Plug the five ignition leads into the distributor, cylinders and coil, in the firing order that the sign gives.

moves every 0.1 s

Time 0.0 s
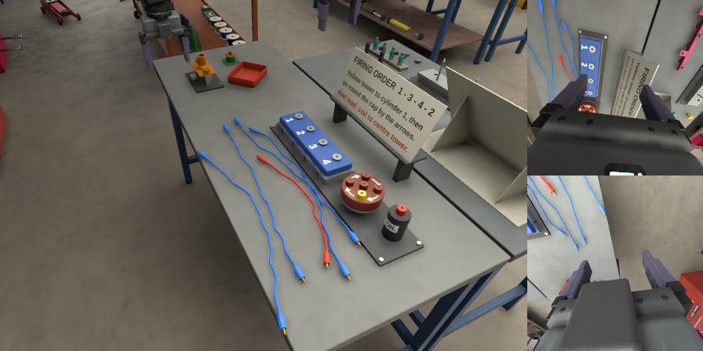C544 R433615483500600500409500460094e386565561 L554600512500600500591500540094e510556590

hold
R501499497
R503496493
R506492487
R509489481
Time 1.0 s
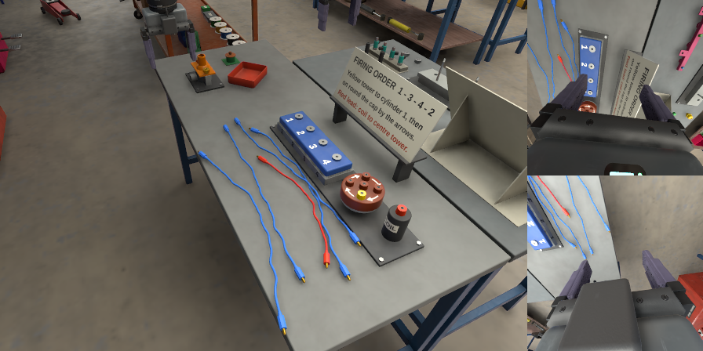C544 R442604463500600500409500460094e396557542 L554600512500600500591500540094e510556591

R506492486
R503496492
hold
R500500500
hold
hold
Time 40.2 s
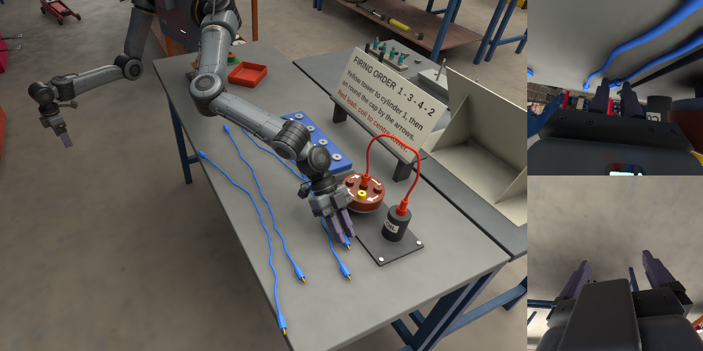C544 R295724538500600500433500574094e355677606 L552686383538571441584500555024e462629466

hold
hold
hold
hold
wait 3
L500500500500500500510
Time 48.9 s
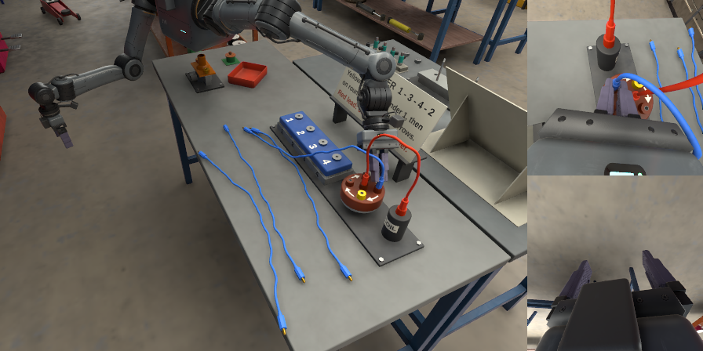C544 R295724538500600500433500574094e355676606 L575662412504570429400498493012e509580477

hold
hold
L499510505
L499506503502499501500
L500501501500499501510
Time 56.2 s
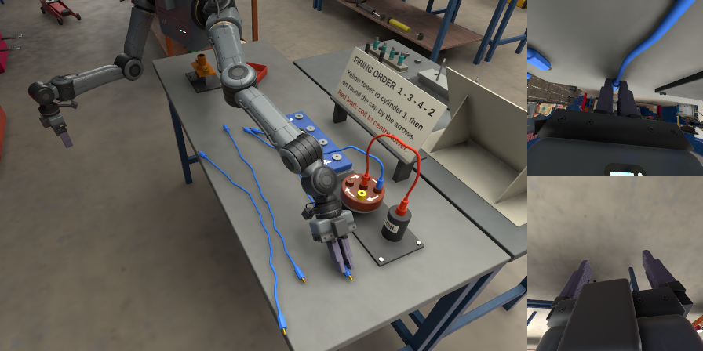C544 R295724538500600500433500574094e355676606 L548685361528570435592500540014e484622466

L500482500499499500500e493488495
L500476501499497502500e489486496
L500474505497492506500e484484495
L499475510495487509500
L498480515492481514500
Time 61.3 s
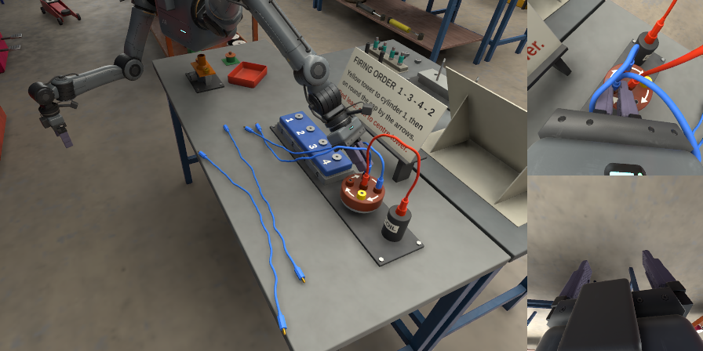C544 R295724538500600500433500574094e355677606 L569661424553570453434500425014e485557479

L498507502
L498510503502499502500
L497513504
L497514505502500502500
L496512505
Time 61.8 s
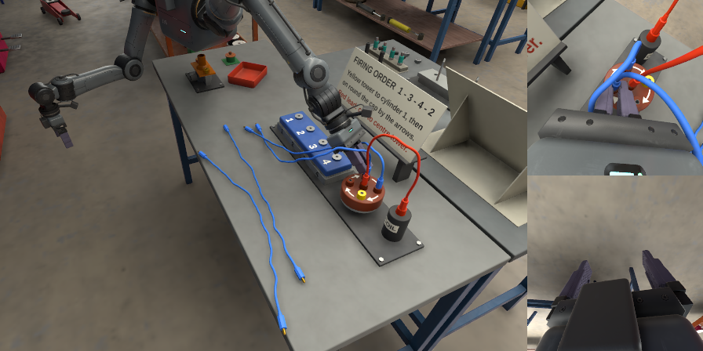C544 R295724538500600500433500574094e355676606 L569663423554570453434500425014e485558478

L496513505502500503500
hold
hold
L498507503501500501500
L499502501500500500510
L500501500500500500509
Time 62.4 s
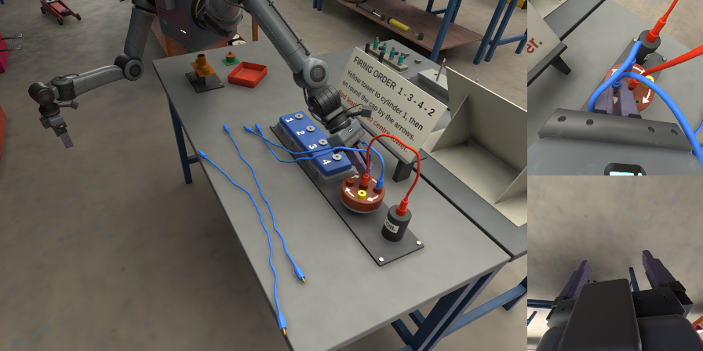C544 R295724538500600500433500574094e355677606 L569663424554570453434500425014e485558478

L500500500
Le503498502
hold
hold
hold
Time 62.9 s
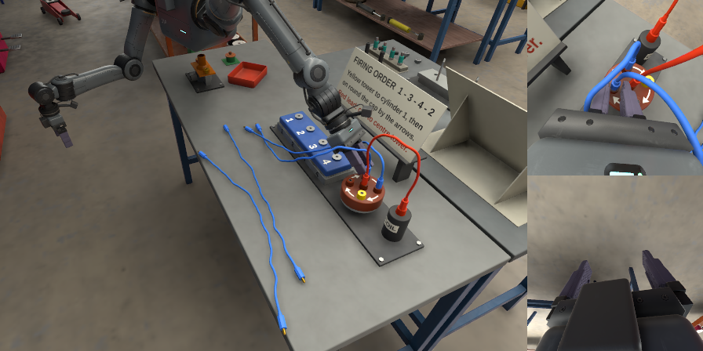C544 R295724538500600500433500574094e355677606 L569663424554570453434500425023e486558478

hold
hold
hold
L498497502
L495493504
L491488506
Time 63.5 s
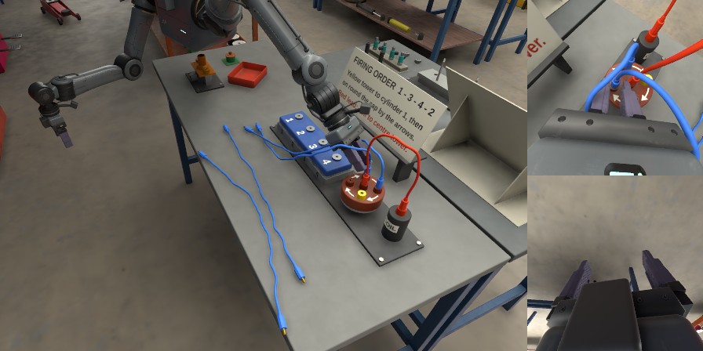C544 R295724538500600500433500574094e355677606 L568660425554570453434500425023e484556479

L487483508501501500510
L481478510502502499500
L475474510503504498500
L470474507504507496500e469479515
L467477502506510494500e467483514
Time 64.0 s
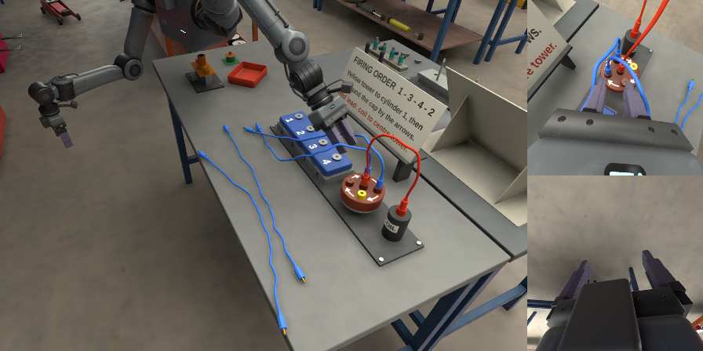C544 R295724538500600500433500574094e355677606 L554647429553570452428507431033e471546485

L470484495509514491500e468492508
L475490488512519489500
L481498481514523486500
L486503476514526484500
L489507474515527483500
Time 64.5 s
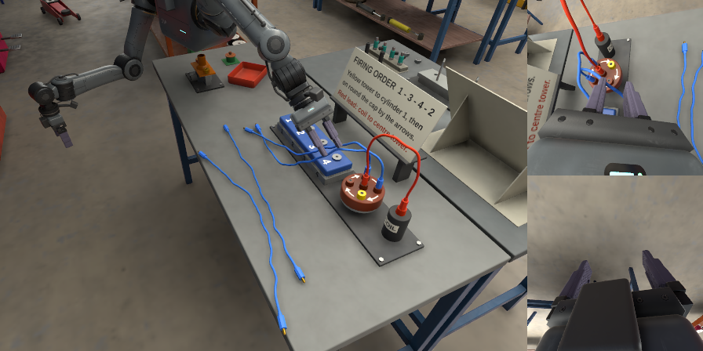C544 R295724538500600500433500574094e355677606 L543645420550569447414541471033e456548485

L490508472516528482500e491519485
L490508472516528483500
L490508473516529483500
L490508473515529482500
L490508473515528482500
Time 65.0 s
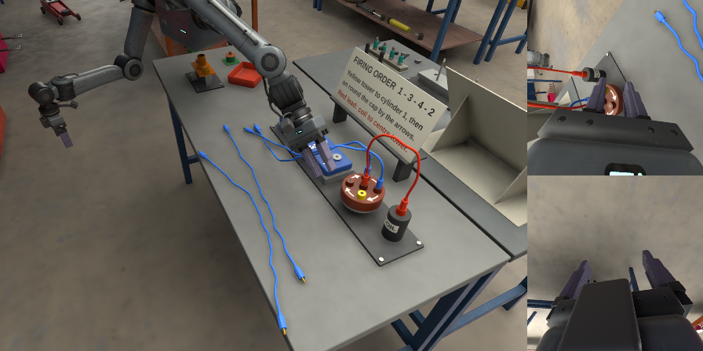C544 R295724538500600500433500574094e355676606 L537649405544569443435568533033e451560476

L490508473515528482500
L490509473515528482500e496523489
L490510473514528481500e497523490
L490511473513528480500
L490512474512528480500
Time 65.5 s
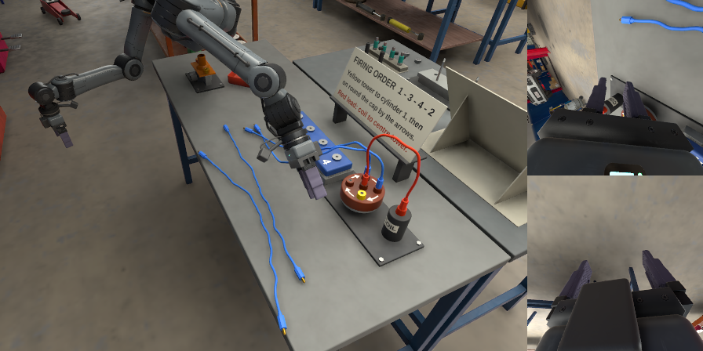C544 R295724538500600500433500574094e355677606 L531655389538570440491568573033e447574470

L490513473511528480500
L490513473510528479500
L490513473510528479500
L490513473510528479500e503530494
L490513473511529479500e507529495
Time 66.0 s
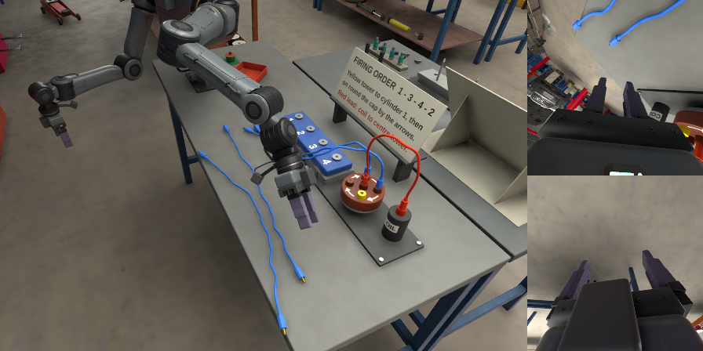C544 R295724538500600500433500574094e355677606 L526663374532569435556542571033e447593465

L490513473511529479500e510531495
L490514474510528480500e513529495
L491513477509524482500e514523497
L492510480507521484500
L494507486505515489500
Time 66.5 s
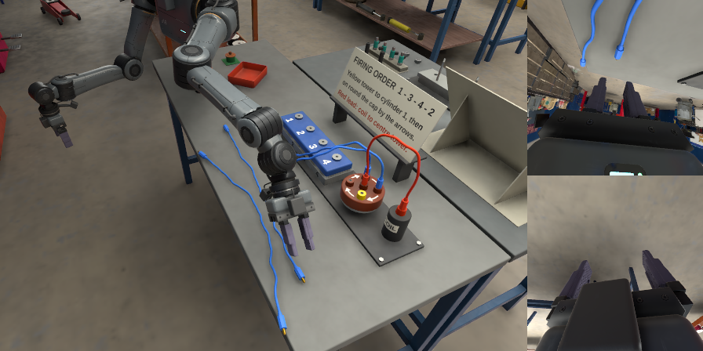C544 R295724538500600500433500574094e355677606 L521669361525570434592505540033e454607463

L497504491503509493500
L499502496501505497500
hold
L500500500500500500500
hold
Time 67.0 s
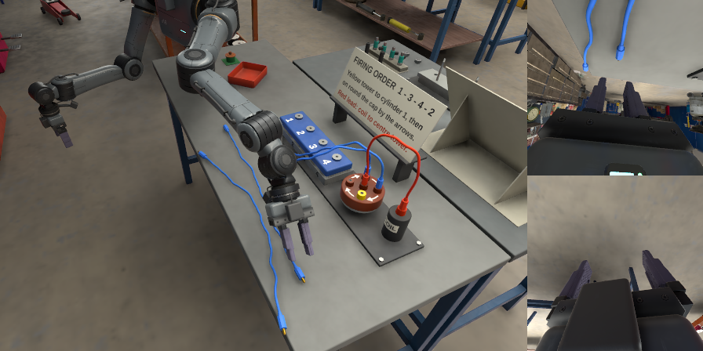C544 R295724538500600500433500574094e355677606 L520670360524571433594500534033e456610463

L500500500500499500495
L500504500
L500509500500499500500
L500515501500498500500
L500521501499497500500
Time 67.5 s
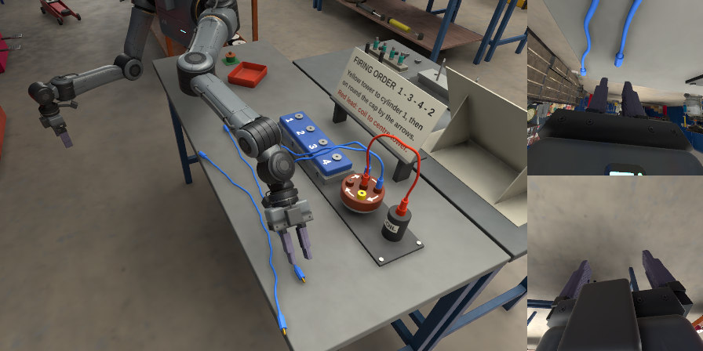C544 R295724538500600500433500574094e355677606 L520675360526571434593500536028e456612463

L500523500499497500500
L500523500500497500500
L500518500
L500513500
L500509500
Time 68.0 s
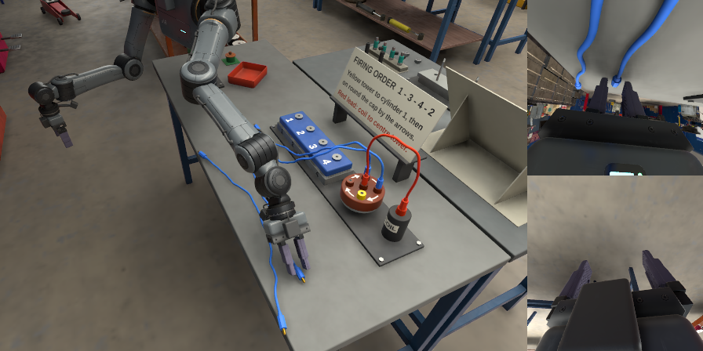C544 R295724538500600500433500574094e355677606 L520686360528570435592500539028e457618464

L500505500
L500502500
hold
hold
L500500500500500499473
hold
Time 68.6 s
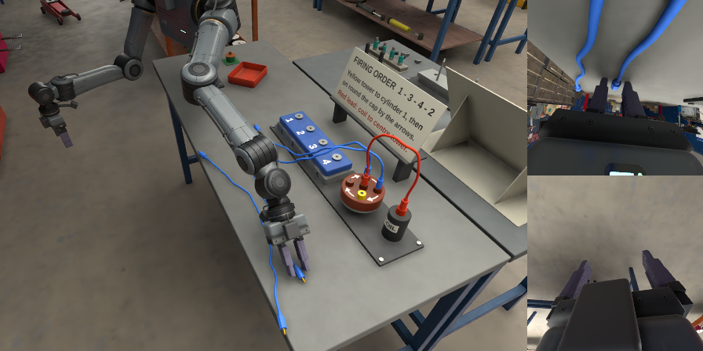C544 R295724538500600500433500574094e355677606 L520686360528570435592500539028e457619464

hold
hold
hold
hold
hold
hold
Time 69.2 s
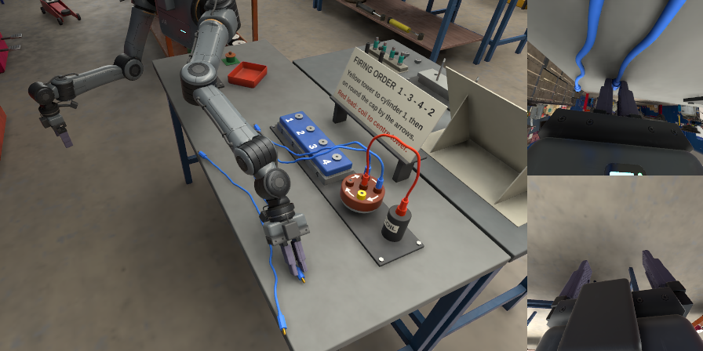C544 R295724538500600500433500574094e355677606 L520687360529570435592499539014e457619464

L501495501e499493499
L502489501500499501500
L507482503499498502500
L515477506498495503500
L524474511497490507500
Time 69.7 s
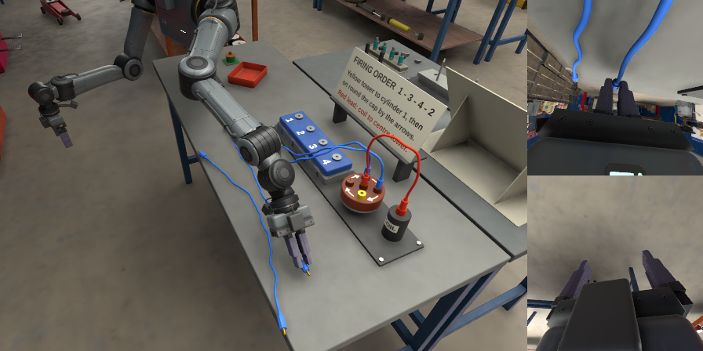C544 R295724538500600500433500574094e355677606 L523679362529570435590503543014e456614463

L533473515496486510500
L536476518494481513500
L534481519492476516500e512474498
L526485518490473517500e507471500
L518488517489471517500
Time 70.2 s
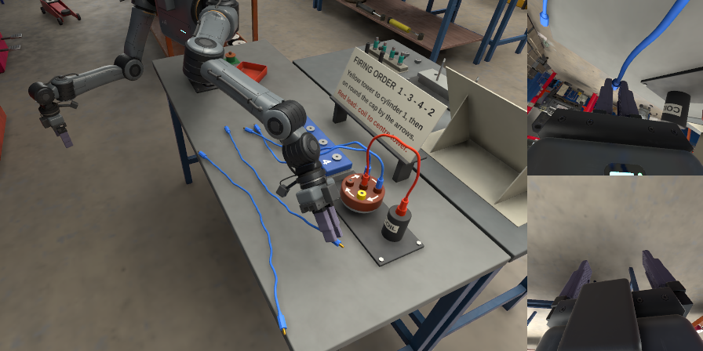C544 R295724538500600500433500574094e355677606 L541667371536570438562532572014e461600462

L512491516488470517500
L508492515487469518500
L507492514487469518500
L507492514487469517500
L507492515487469517500e504474505
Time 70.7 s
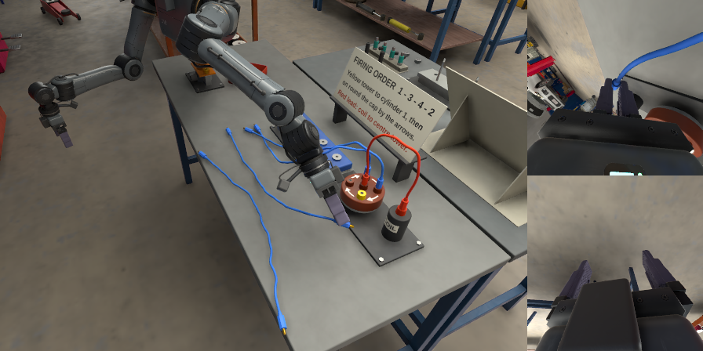C544 R295724538500600500433500574094e355677606 L546662380547570446498562578014e460588464

L506492515487469518500
L506493515486469517500
L504494515485470516500
L501493515484470514500
L499493516483469513500e501478508
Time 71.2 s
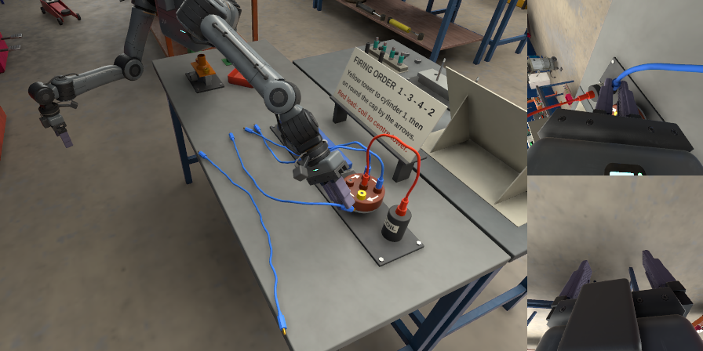C544 R295724538500600500433500574094e355677606 L549658388553572455440569540014e463575467

L497494515481469512500e500479508
L497494515480470510500e499483507
L497495515481469510500
L497495516481469511500
L496494516480469510500
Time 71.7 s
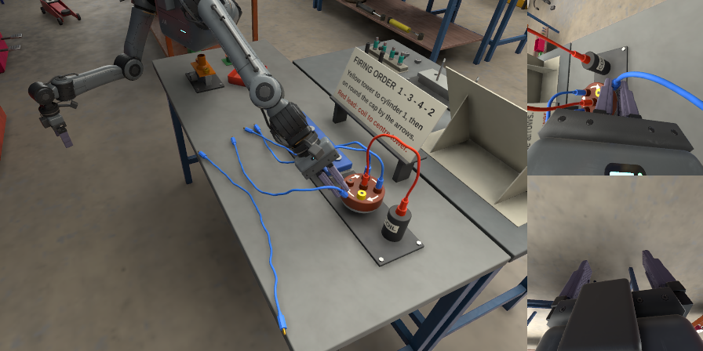C544 R295724538500600500433500574094e355677606 L547655397562569464422555472014e463565472

L496495516481469510500
L496496516481470510500
L498496516481470510500e513487508
L500497516482472509500
L503500516483475507500
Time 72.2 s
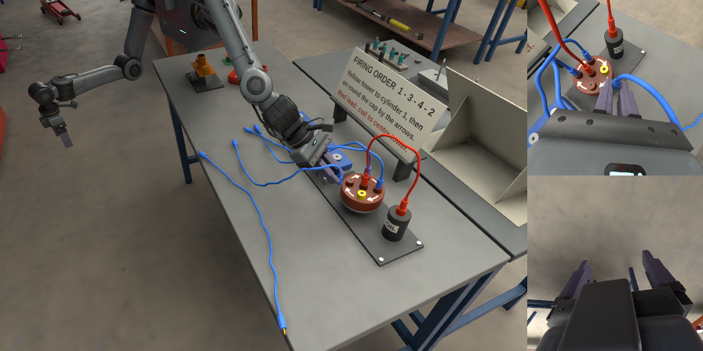C544 R295724538500600500433500574094e355677606 L546653406566571475447521418014e468558476

L505501514486479505500
L505502512489484504500
L505502508492489502500
L504502505495493501500
L502501502
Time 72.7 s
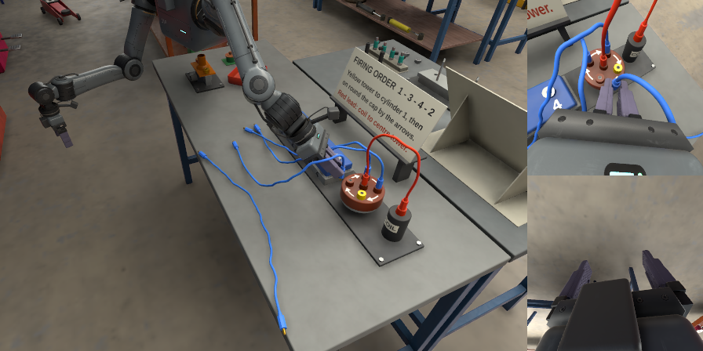C544 R295724538500600500433500574094e355677606 L548654412568570480472501404014e472556477

L501500501499499500500
L500499500
hold
hold
hold
L503501502
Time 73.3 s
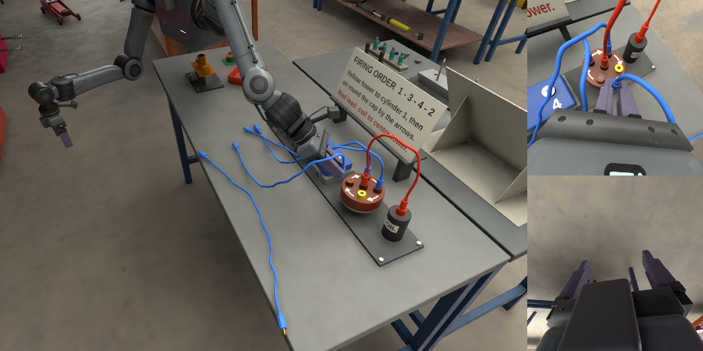C544 R295724538500600500433500574094e355677606 L548654412568570480473500404014e472556477

L506503504
L511505507
L514506510500500501500e513499501
L514508511e514500501
L513509509
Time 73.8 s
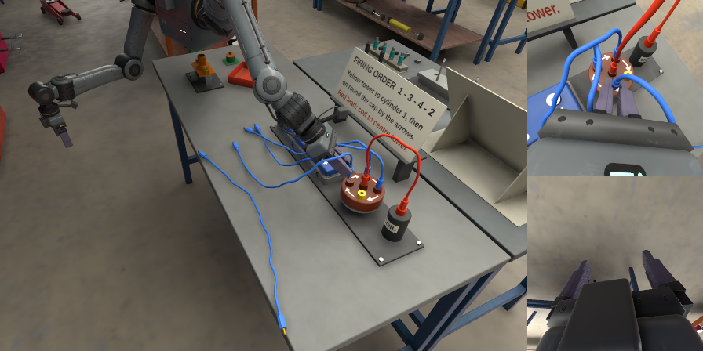C544 R295724538500600500433500574094e355676606 L555657417568571480473500404014e477556478

L508509506
L504508503
L502507501500501500500
L501506500
L500505501500500501500
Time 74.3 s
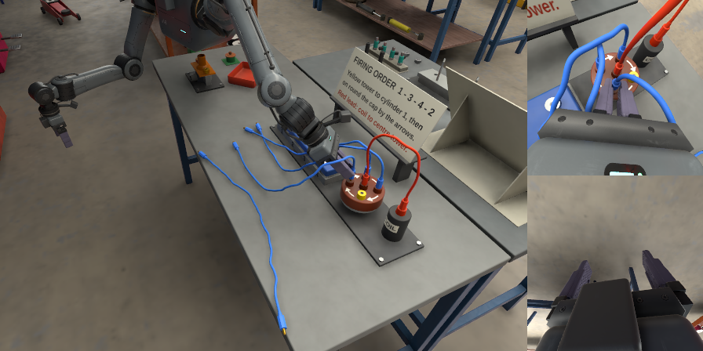C544 R295724538500600500433500574094e355676606 L557660418568571480472500404014e479558476

L499505501
hold
hold
L499506501
L499508502501500502500
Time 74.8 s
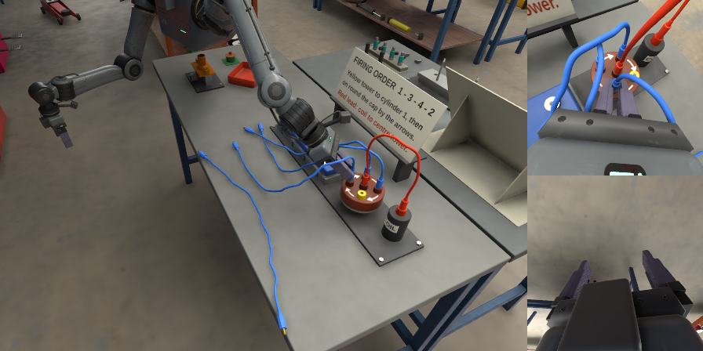C544 R295724538500600500433500574094e355676606 L557661418568571480472500404014e479558476

L498511502
L498513503502500503500
L497515504
L497515504
L497512504
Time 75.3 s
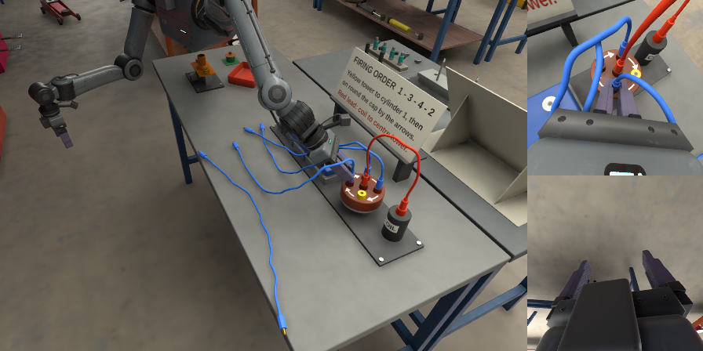C544 R295724538500600500433500574094e355676606 L557663418568571480472500404014e479559476

hold
hold
hold
L498507502501500502500
L499502501501500501510
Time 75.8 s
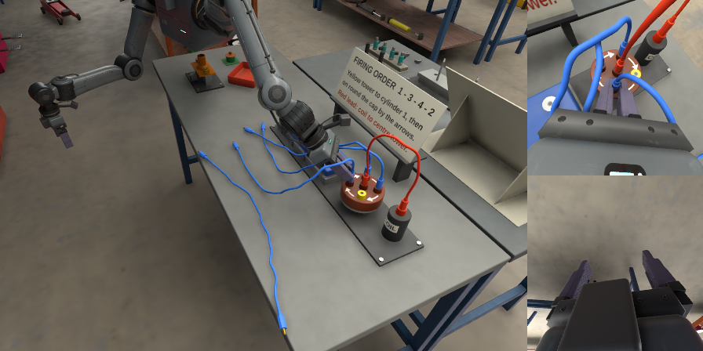C544 R295724538500600500433500574094e355676606 L557663418568571480472500404014e479559476

L500501500500500500509
L500500500
hold
hold
hold
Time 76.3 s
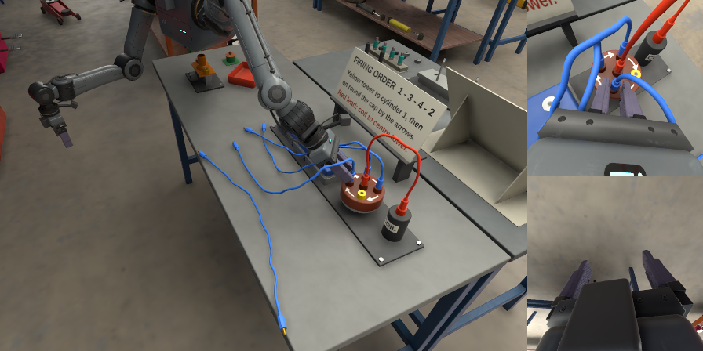C544 R295724538500600500433500574094e355676606 L557663418568571480472500404023e479560476

hold
hold
hold
hold
hold
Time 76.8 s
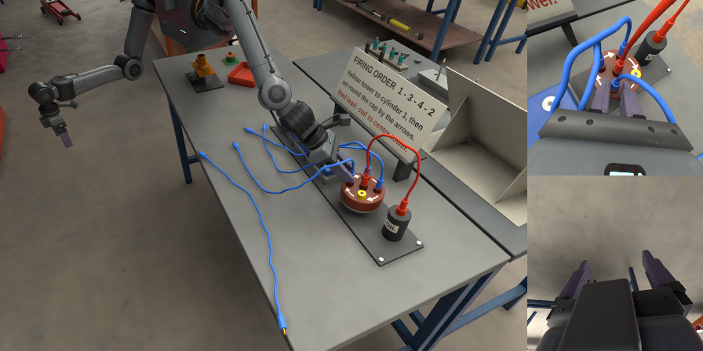C544 R295724538500600500433500574094e355676606 L557663418568571480472500404023e479560476

hold
L497497501
L494493502
L490486502501501500500e495487508
L486480503502503500497
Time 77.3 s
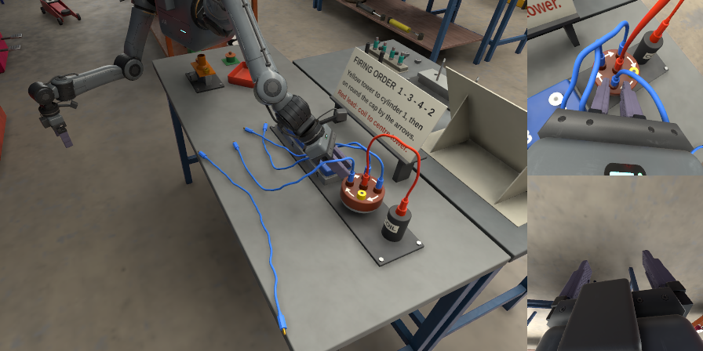C544 R295724538500600500433500574094e355676606 L553658419567571480471501404023e477556477

L482472502505508499500
L480468501509513498500
L480470496514520496500
L483475490517527494500e479487511
L485484484518530492500e482495505
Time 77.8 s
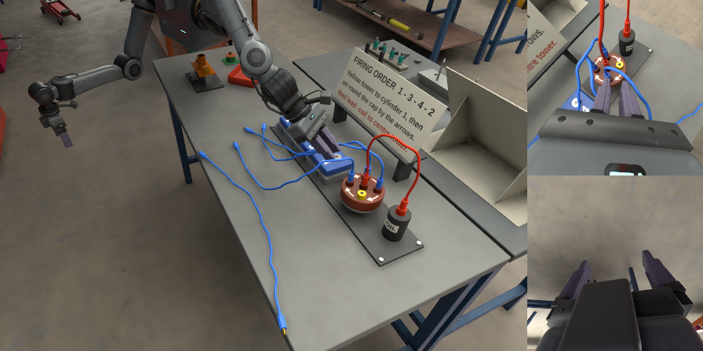C544 R295724538500600500433500574094e355676606 L543643416564572472439525425020e466546485

L486494479518532490500e482504498
L486502475518533489500e484510492
L486507472517533488500e486514489
L487509472517533488500e489516488
L487510473517533488500e491516489
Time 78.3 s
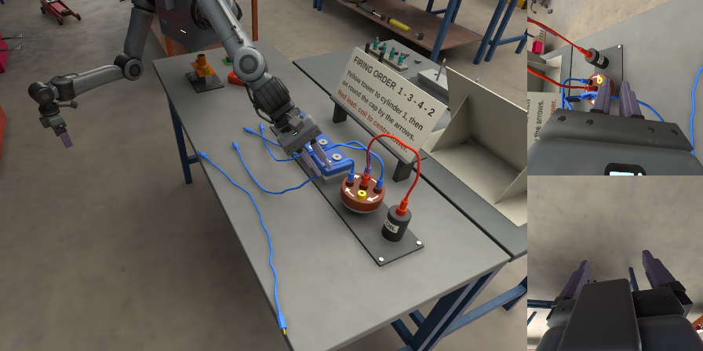C544 R295724538500600500433500574094e355676606 L535645402558570458420558487020e457552481

L486509472517534488500
L486510473517533488500
L486510473517533489500
L486510473517533489500e502517489
L487510473515533487500e502519489
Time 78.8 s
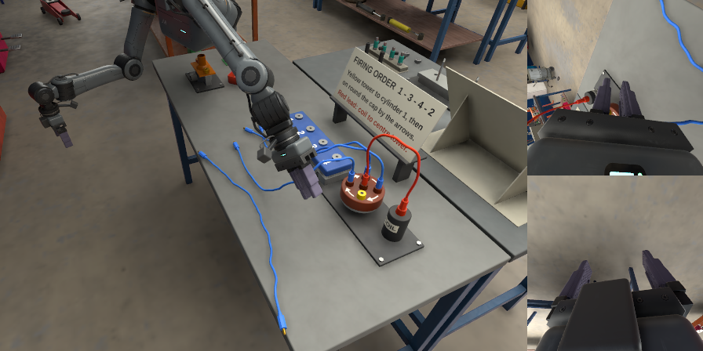C544 R295724538500600500433500574094e355676606 L527651386544574448448567553020e454562474

L487511474514533485500e499523488
L487512474512533483500
L486512472510533482500
L486514472508532481500
L487514472506532479500
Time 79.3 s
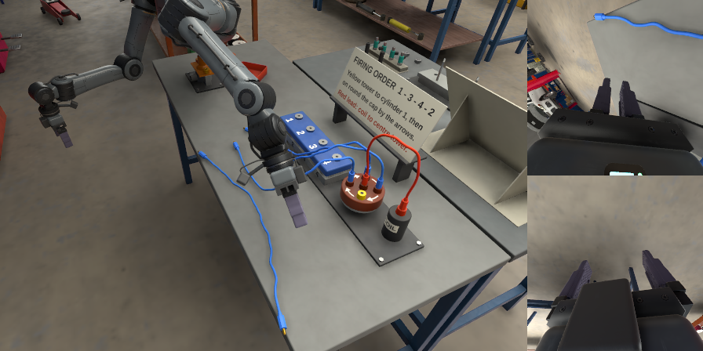C544 R295724538500600500433500574094e355677606 L520658371534572439516560579020e452578468

L487514473506532479500e499531491
L486514473506532479500e504530492
L486514472505533479500e507534492
L486515473506533479500e512534493
L486514473506532479500
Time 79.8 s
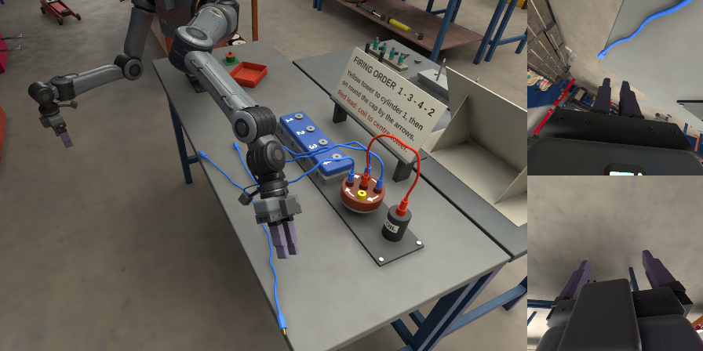C544 R295724538500600500433500574094e355676606 L512666356520568430579531553020e454596463

L486514474505532480500
L487513477505529482500
L490512480504524485500
L493508486503517489500
L495504492502511493500
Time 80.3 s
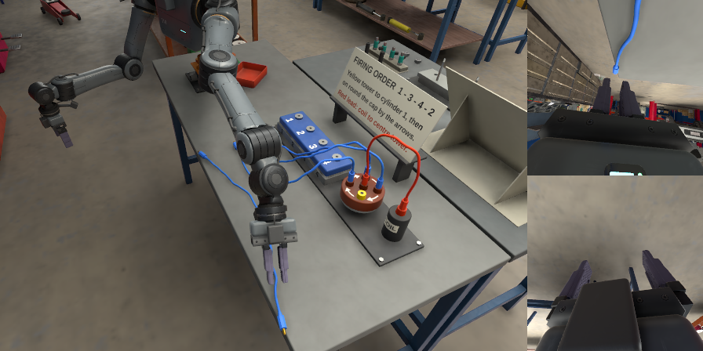C544 R295724538500600500433500574094e355676606 L506672345508570429599501512020e470610462

L497501496
hold
hold
L500505499
L501511499499501500500
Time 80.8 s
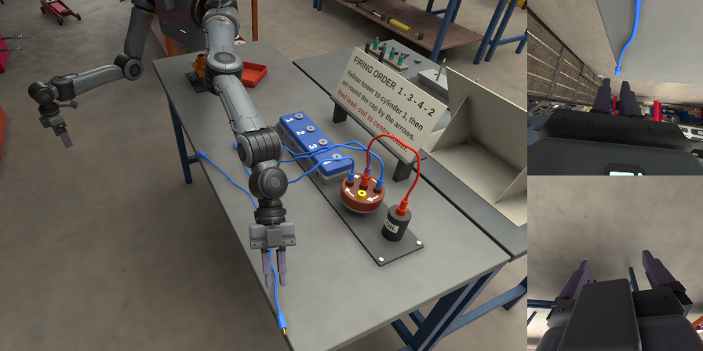C544 R295724538500600500433500574094e355676606 L506674344507570429600500510020e473612463

L501517500
L500522500
L500522500
L501519500
L501512498
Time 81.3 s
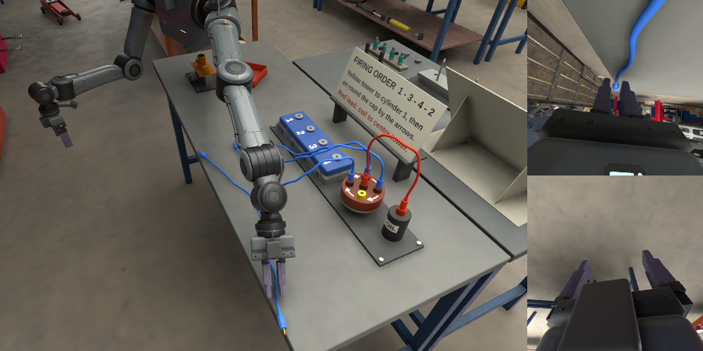C544 R295724538500600500433500574094e355676606 L506685344507569428600500509020e480619464

L501507500
L500504501
L498502500500501501500
hold
L501500500500500500480
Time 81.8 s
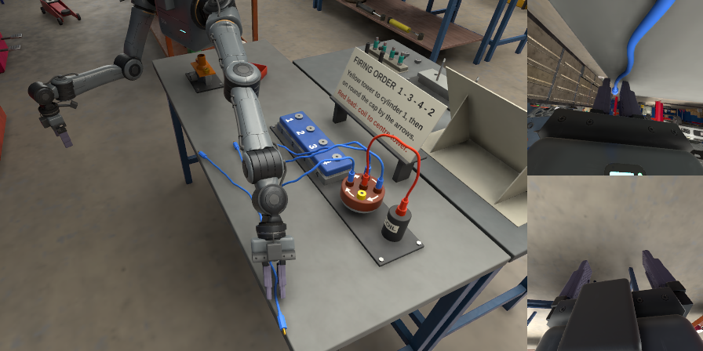C544 R295724538500600500433500574094e355676606 L506686344506569428600501508020e485621466

hold
hold
hold
hold
hold
